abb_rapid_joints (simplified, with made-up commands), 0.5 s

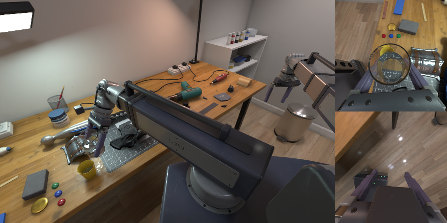R joints 9 81 125 0 -90 -9, 649 -260 805, 0 0 -100, 0 -100 0, 80. L joints 56 9 27 -35 -91 -89, 177 607 848, -48 31 -82, 53 85 0, 71. Torso joints 554. Camera -158 262 1313, 78 11 -62, 12 -99 -2
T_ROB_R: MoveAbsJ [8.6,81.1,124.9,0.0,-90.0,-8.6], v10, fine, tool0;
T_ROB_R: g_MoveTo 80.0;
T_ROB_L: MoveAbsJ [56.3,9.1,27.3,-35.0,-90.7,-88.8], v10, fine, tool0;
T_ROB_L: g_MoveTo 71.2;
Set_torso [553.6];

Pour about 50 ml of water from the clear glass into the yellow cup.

T_ROB_L: MoveAbsJ [47.6,65.2,82.8,-43.5,-96.6,-83.0], v500, fine, tool0;
T_ROB_L: g_MoveTo 61.3;
